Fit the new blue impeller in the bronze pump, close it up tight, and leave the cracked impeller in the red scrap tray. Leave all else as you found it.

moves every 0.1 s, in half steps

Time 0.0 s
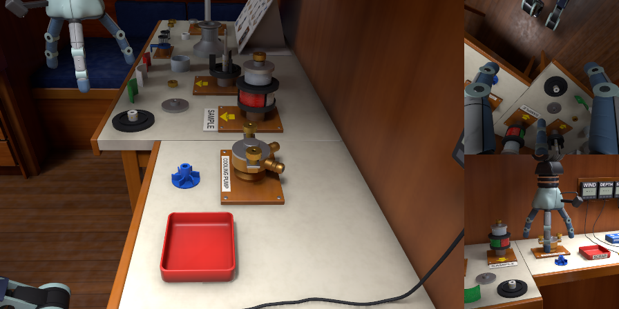C534 R435558407500600501478499598142t500418647i571541647m429541647e372456359

Rt500501500i499500500m501500500
R515500497500514500500t500512500i490494500m510494500
R537500493500534500500
R553500492500562500500t500510499i491495499m509495499
R562500490500588500500t500507499i491495499m509495499
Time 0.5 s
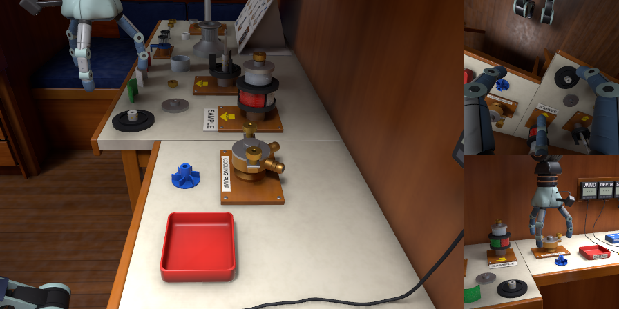C534 R444558405500600501514499599121t500431647i559534647m441534647e376457361

R562500490500602500500t500506500i490495500m510495500
R562500490500606500500t500505500i490494500m510494500
R561500489499606498500t500506500i489494500m511494500
R561500489499608498500t500507500i490494500m510494500
R562500490500606500500t500508500i490494500m510494500
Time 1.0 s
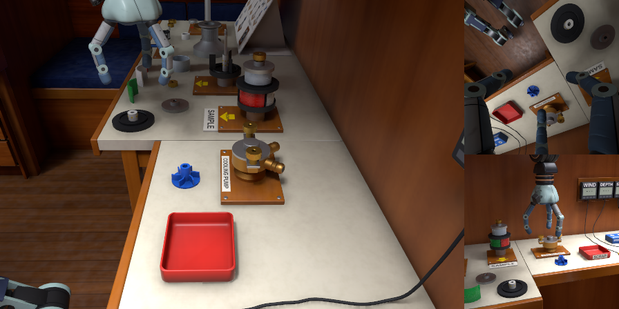C534 R461558402500600501591500541091t500441646i544526647m456526647e387461366

R562500490500606500500t500508500i490494500m510494500
R562500490499608498500t500509500i490494500m510494500
R561500489499606498500t500509500i490494500m510494500
R561500489499606498500t500511500i490494500m510494500
R562500490499608498500t500512500i490494500m511494500
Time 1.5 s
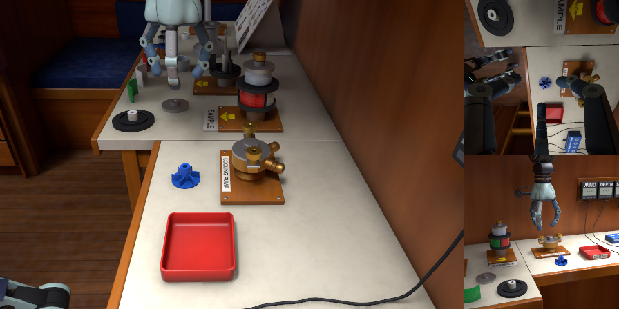C534 R478558399500600500582500443058t500456647i529517647m471517647e399467369

R562500490499606498500t500512500i490494500m510494500
R564500489500608500500t500512500i495497500m505497500
R562500490499608498500t500512500i496498500m503498500
R562500490499610498500t500501500i497498499m503498499
R561498489499608498500t500503498i492496497m508496497
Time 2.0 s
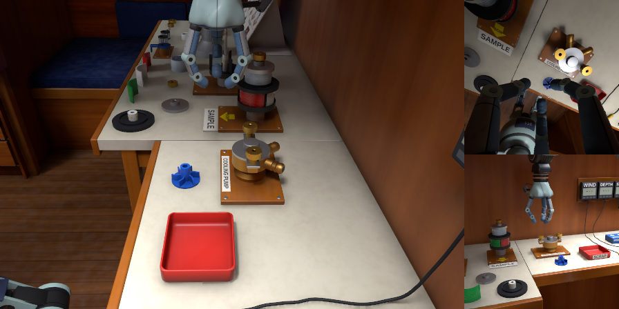C534 R495558397499600500492500400036t500470647i521512646m479512646e412476371

R561500489499606498500t500502499i498499499m502499499
R559506490499606498500t500507499i496498499m504498499
R557516491499606498500t500508499i494496498m506497498
R544530493499590498500t500502501i503502501m497502501
R527542496499564498500t500499501i501501501m499501501
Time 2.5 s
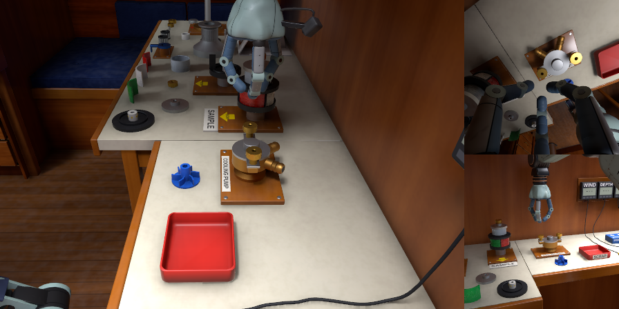C534 R509562394500600500419500441022t500477645i515509644m485509644e425489372

R512532499499536498500i506503502m494503502
R503514500500516500500
hold
hold
R500504500
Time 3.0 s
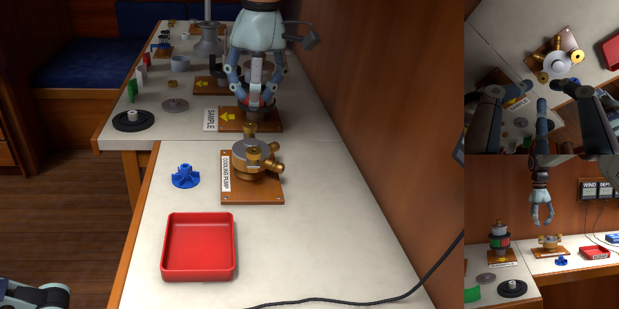C534 R510566394500600500410500456032t500475646i521512646m479512646e427491372

R496518498
R493532497
R496546498
R499552498
R500544500
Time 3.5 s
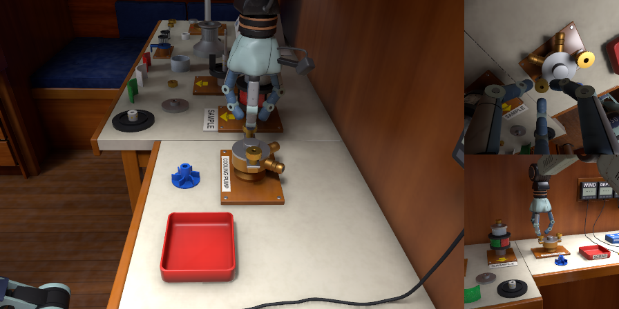C534 R509577394499600500410499456032t500475646i521512646m479512646e427492372

R498530501
R498514501
R500504500
hold
hold
R500500500500498497500t500504500i496498500m504498500
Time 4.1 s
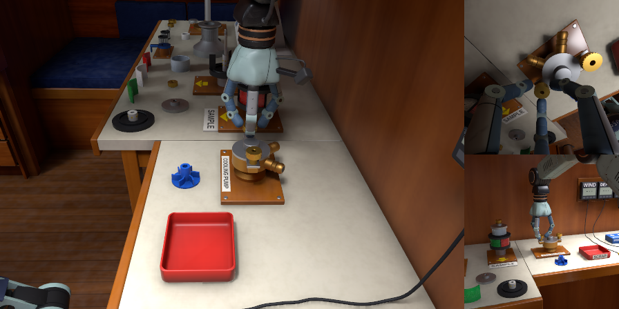C534 R509580394500600500411500455032t500475646i521512646m479512646e428493373

hold
R500498500500498500500
R500500500500496500500t500504500i496498500m504498500
R500500500500488500500i500501500m504498500
R500498500500476500500t500504500i501500500m499500500
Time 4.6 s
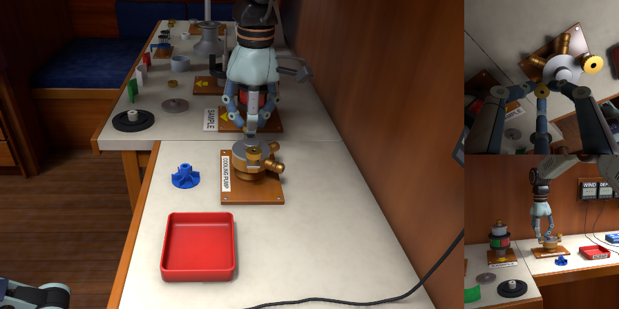C534 R509580394501600500414501449024t500481646i518511647m483510647e428492373

R500500500500442500500t500502499i496497498m504498498
R499500498500410500500t500506497i489493495m510495495
R499500498500396500500t500508496i486492494m515493493
R500500500500392500500i490493495m513495494
R500498500501392502500t500509496i489493494m514495493
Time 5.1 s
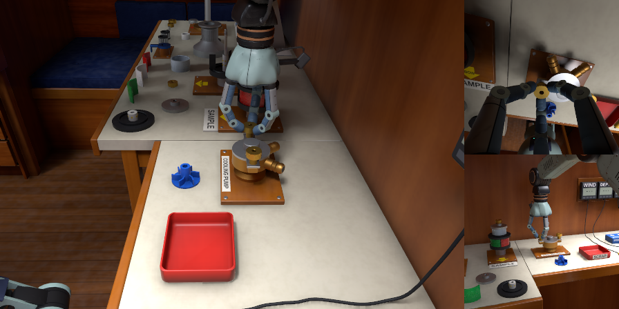C534 R509580394501600500485500401020t500482646i515509646m484508646e427492373

R500498500501390502500t500510495i487492493m515494492
R500500500500394500500t500511495i486491492m517493492
R500498500500392500500
R500498500500392500500
R500498500500390500500m516493491
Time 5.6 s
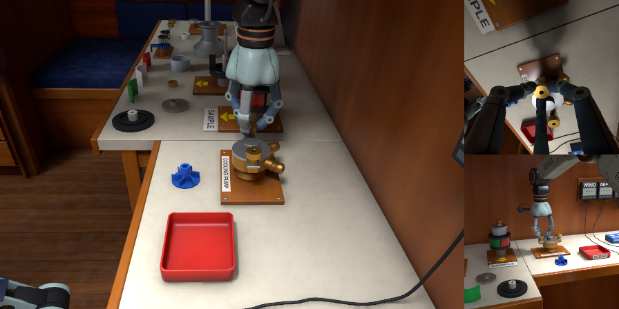C534 R509580394500600500577500436020t500482646i515509646m484508646e428492373

R500498500500392500500
R500498500500392500500
R500498500501392502500
R500498500501392502500
R500498500500392500500
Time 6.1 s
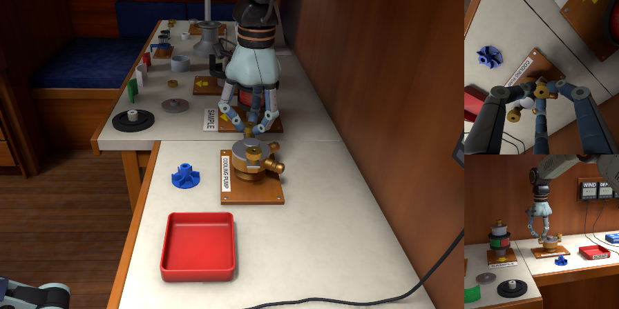C534 R509580394500600500594500533020t500482646i515509646m484508646e428493372

R500498500500392500500
R500498500500392500500
R500498500500392500500
R500498500500392500500
R500498500500394500500
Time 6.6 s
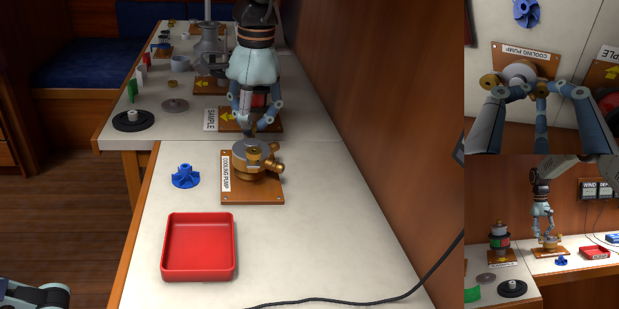C534 R509580394500600500530500595020t500482646i516509646m484508646e428493373

R500498500500392500500
R500498500500392500500
R500498500500392500500
R500498500500392500500
R500498500500392500500
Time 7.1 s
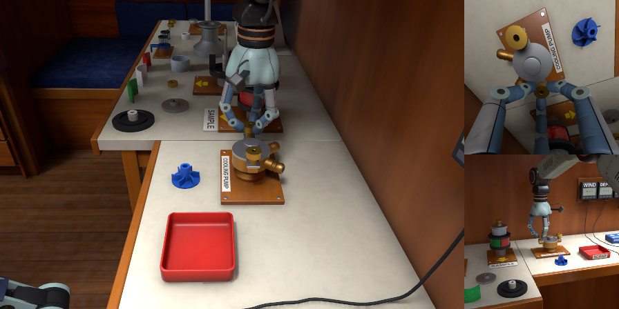C534 R509580394500600500427500568020t500482646i516509646m484508646e428493373

R500498500500390500500
R500498500500392500500
R500498500500400500500
R500498500500438500500
Ri486490492m516494492
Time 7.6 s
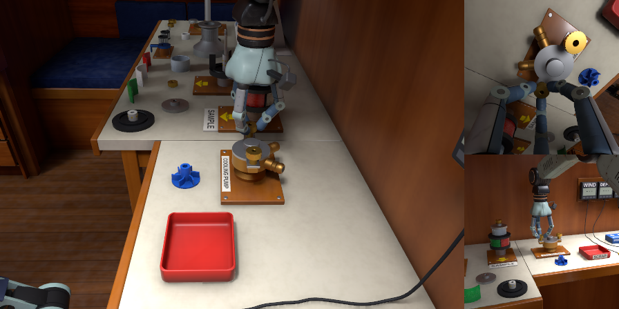C534 R509580394500600500400500495020t500482646i516509646m484508646e428493373

hold
hold
Rt500508496i491493495m511496495
hold
Ri490494495
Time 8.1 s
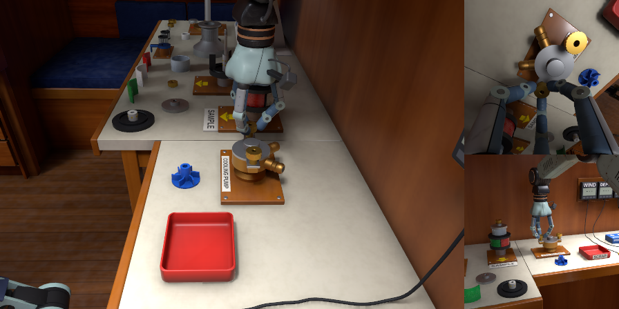C534 R509580394500600500400500495020t500482646i516509646m485509646e428493373

hold
R500496500
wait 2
R499498498t500506497i492495496m508496496
R499498498500508500500t500502499i497498499m503499499
R500498500500548500500t500499500i501501500m499501500
R500498500500588500500t500497500i503502500m498502500
R500498500500606500500m498501500
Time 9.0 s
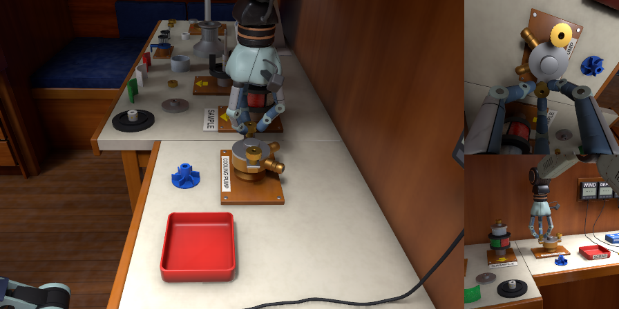C534 R509579394500600500405500530024t500480646i518509647m483511647e428493373

R500500500500608500500
R500502500500610500500i501501500m498500500
R500502500500610500500t500499500i501501500
R500500500500608500500t500499501m498501500
R500500500500608500500t500499501
